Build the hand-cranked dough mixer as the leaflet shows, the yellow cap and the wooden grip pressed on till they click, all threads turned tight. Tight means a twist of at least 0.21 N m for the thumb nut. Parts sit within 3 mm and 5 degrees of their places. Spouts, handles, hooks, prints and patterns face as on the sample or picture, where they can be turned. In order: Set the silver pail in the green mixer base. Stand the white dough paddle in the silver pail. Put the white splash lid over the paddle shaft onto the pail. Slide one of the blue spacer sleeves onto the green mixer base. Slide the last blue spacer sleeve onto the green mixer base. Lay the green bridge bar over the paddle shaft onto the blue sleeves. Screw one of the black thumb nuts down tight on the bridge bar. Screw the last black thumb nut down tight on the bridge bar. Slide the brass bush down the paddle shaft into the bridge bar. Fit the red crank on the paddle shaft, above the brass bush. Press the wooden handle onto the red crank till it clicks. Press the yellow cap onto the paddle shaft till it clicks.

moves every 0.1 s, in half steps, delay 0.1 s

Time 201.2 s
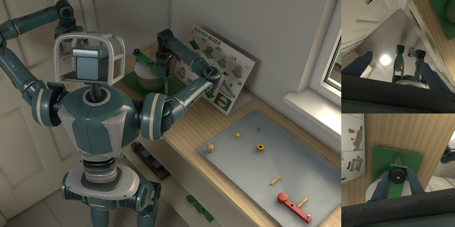C547 R489809604500600499458499409039e537767547 L388760585500600501599500483110e324718547

R502500500502426500500
R500500500500404500500
R500500500500394500500
R500500500500390500500
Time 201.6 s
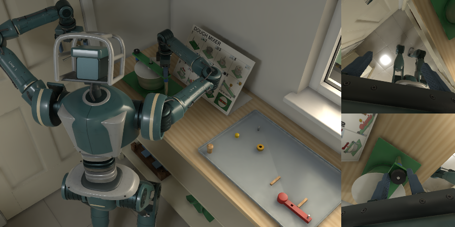C547 R490809604500600500514500401039e537767547 L388760585500600501599500483110e324718547

R500500500500392500500
R500500500500392500500
R500500500502390500500
R500500500502390500500
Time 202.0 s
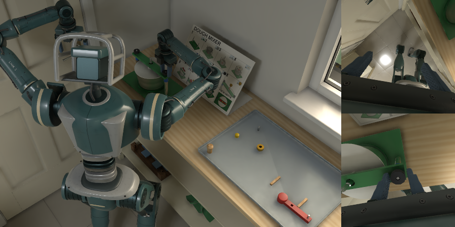C547 R490809604499600500581500441039e538767547 L388760585500600501599500483110e324718547

R500500500500392500500
R498500500500392500500
R498500500500392500500
R500500500502392500500
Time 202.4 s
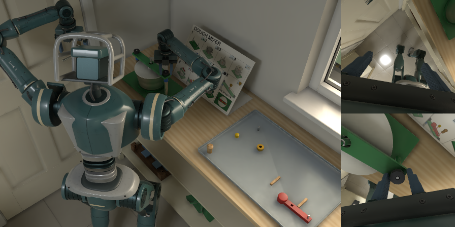C547 R489809604499600500600501508039e537767547 L388760585500600501599500483110e324718547

R502500500502390500500
R502500500500390500500
R500500500500392500500
R498500500500392500500
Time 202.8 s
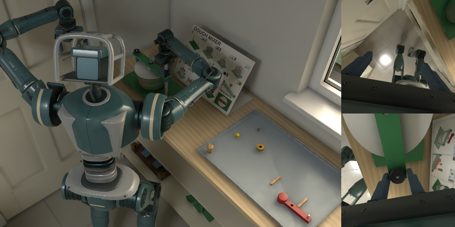C547 R490809604499600500555501583039e538767547 L388760585500600501599500483110e324718547

R500500500500392500500
R500500500500392500500
R500500500500390500500
R500500500500392500500
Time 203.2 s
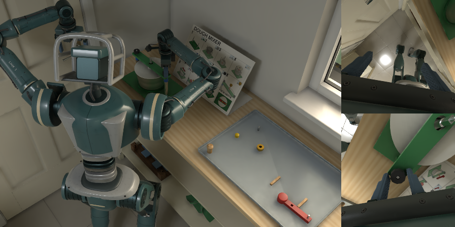C547 R489809604499600499478501598039e537767547 L388760585500600501599500483110e324718547

R500500500500392500500
R500500500500392500500
R500500500500396500500
R500500500500406500500
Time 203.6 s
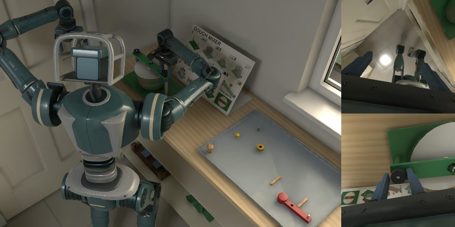C547 R489809604500600499415500552039e537767547 L388760585500600501599500483110e324718547

R500500500500428500500
R500500500500460500500
hold
hold
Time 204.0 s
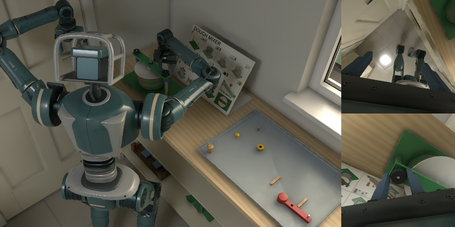C547 R489809604500600499401500512039e537767547 L388760585500600501599500483110e324718547

R500500500500502500461
hold
hold
hold
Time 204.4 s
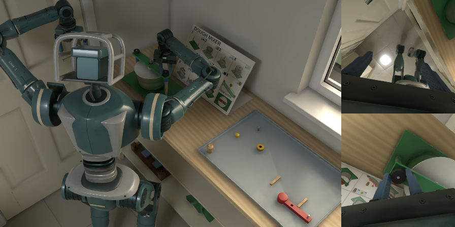C547 R489809604500600499401500512032e537767547 L388760585500600501599500483110e324718547

R502500500500512500500
R502500500500542500500
R502500500500574500500e504492498
R502500500500596500500
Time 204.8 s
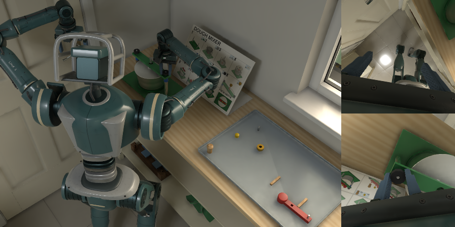C547 R489809604500600499405500533031e537766547 L388760585501600501599500483110e324718547

R502500500500604500500
R502500500500608500500
R502500500500610500500
R502500500500608500500
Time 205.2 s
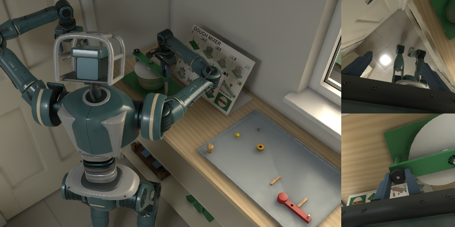C547 R489809604499600499455500589031e537766547 L388760585501600501599500483110e324718547

R502500500500608500500
R502500500500610500500
R502500500500610500500
R502500500500610500500
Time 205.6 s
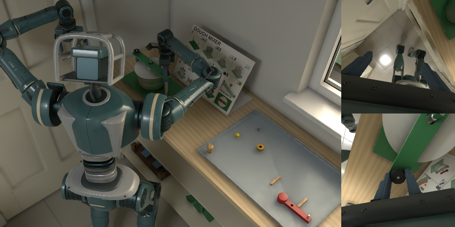C547 R489809604499600500532500595031e538767547 L388760585501600501599500483110e324718547

R502500500498610500500
R502500500498608500500
R502500500500608502500
R502500500500608502500e504492498
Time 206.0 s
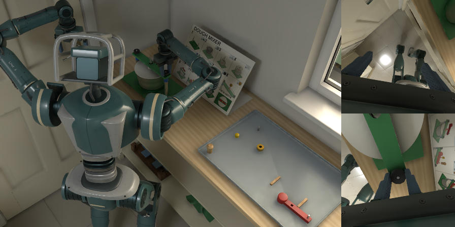C547 R489809603500600500591500542031e538767547 L388760585501600501599500483110e324718547

R502500500498608500500
R502500500498608500500
R502500500500610502500
R502500500500610500500
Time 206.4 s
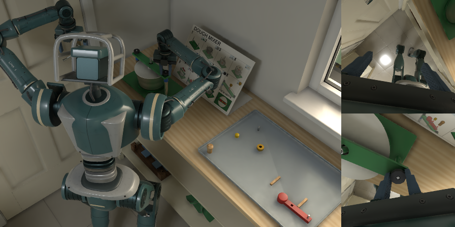C547 R489809603500600500593500463031e538766547 L388760585501600501599500483110e324718547

R502500500500608500500
R502500500500608502500
R502500500500610502500
R502500500500610500500
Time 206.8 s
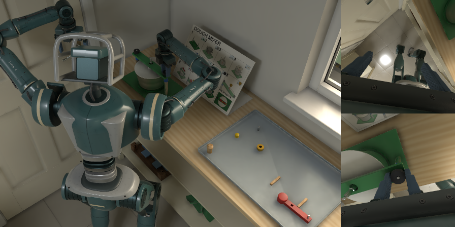C547 R489809604500600500539500408031e538767547 L388760585501600501599500483110e324718547

R502500500500606500500
R502500500500596500500
R502500500500574500500
R502500500500538500500
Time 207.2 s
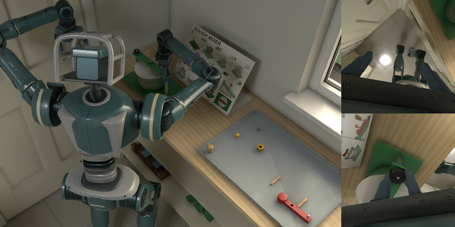C547 R489809604500600500467500406031e537767547 L388760585501600501599500483110e324718547

hold
hold
R502500500500500500510
R502500500500500500508
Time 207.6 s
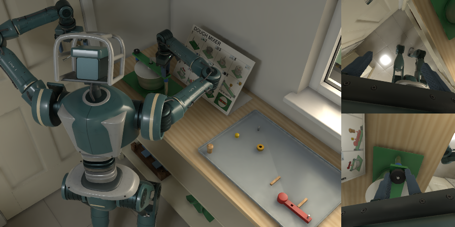C547 R489809604500600500457500410031e537767547 L388760585501600501599500483110e324718547

hold
hold
R500500500500496500500
R500500500500472500500
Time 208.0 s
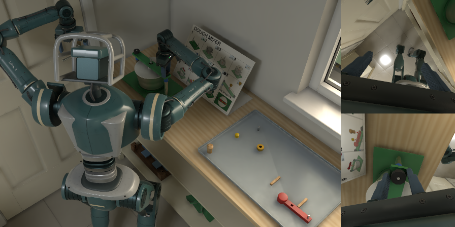C547 R490809604500600500458500409039e537767547 L388760585500600501599500483110e324718547

R500500500498440500500
R500500500498414500500
R500500500500400500500
R500500500500394500500
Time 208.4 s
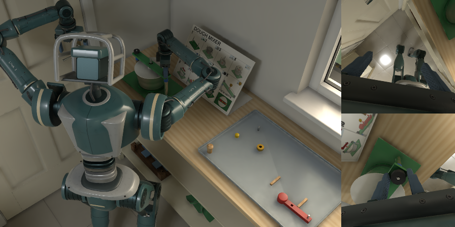C547 R490809604500600499514499401039e537767547 L388760585500600501599500483110e324718547

R500500500500390500500
R500500500500390500500
R500500500500392500500
R500500500500392500500
